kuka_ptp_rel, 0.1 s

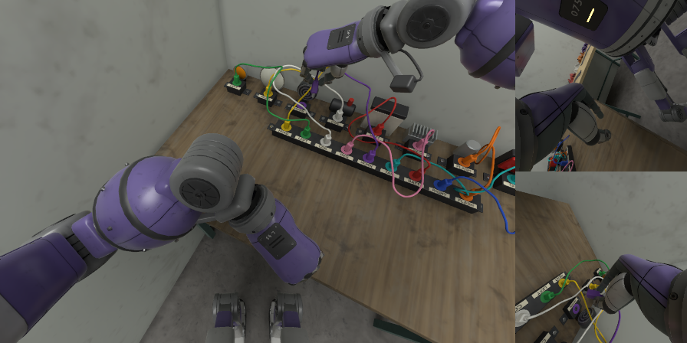R joints 112 56 -90 112 77 -43 -25, 544 -125 171, 42 -8 -90, 24 97 2, 2, tips 15 35 124, 17 58 125, 6 45 63, -10 43 56. L joints 52 24 -57 138 71 -85 -65, 205 -67 95, 16 -38 -91, 83 55 -8, 15, tips 15 -26 124, 15 -67 126, 6 -44 75, -10 -40 66. Torso joints 420. Base. Head 0 62. Camera 155 0 482, 47 0 -88, 0 -100 0

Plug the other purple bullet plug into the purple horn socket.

R: PTP_REL {A1 -1.46, A2 0.45, A3 -0.17, A4 0.08, A5 -4.23, A6 2.40, A7 0.21}
R: GRIP(0.0)
R: SET_thumb({thumb_x 1.0, thumb_y 0.3, thumb_z 0.1})
L: GRIP(14.4)
